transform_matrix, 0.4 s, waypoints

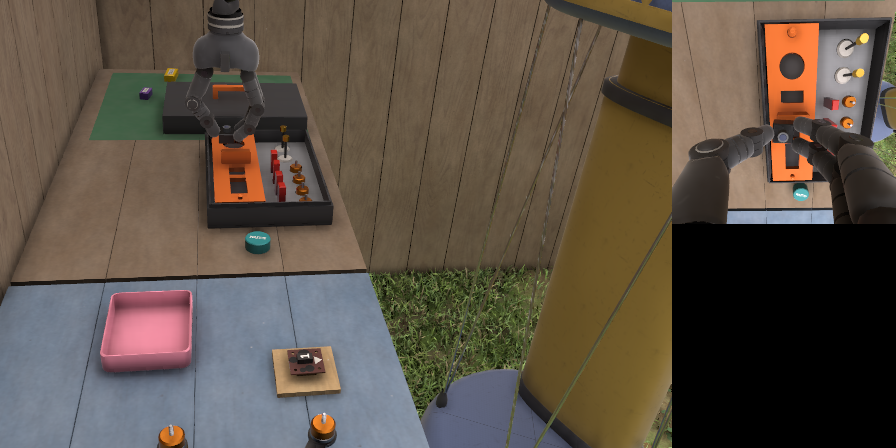R 596 -424 923, -1 -1 -100, -90 44 0, 24, tips 0 -25 176, 15 21 178, -15 21 178. Base. Camera 1038 614 1412, -48 -71 -52, -85 52 7
matrix: -0.436 -0.900 -0.008 0.596 -0.900 0.436 -0.013 -0.424 0.015 0.001 -1.000 0.923; gripper: 0.024; thumb: 0.000 -0.025 0.176; index: 0.015 0.021 0.178; middle: -0.015 0.021 0.178
base: 0.000 0.000 0.000

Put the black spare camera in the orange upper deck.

matrix: -0.363 -0.931 -0.015 0.591 -0.932 0.364 -0.003 -0.393 0.008 0.013 -1.000 0.896; gripper: 0.009; thumb: 0.000 -0.017 0.174; index: 0.015 0.016 0.176; middle: -0.015 0.016 0.177
